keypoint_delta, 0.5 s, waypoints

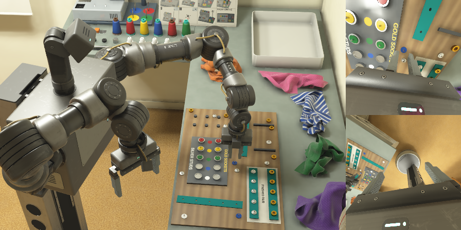R -121 997 878, 0 100 0, -77 0 -64, 110. L 197 1395 1346, -1 100 0, 99 1 -11, 25. Base. Camera 1452, -2 66 75, 100 3 0

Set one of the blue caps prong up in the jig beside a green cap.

R499500501 L501536500501499500501500500 B500500500
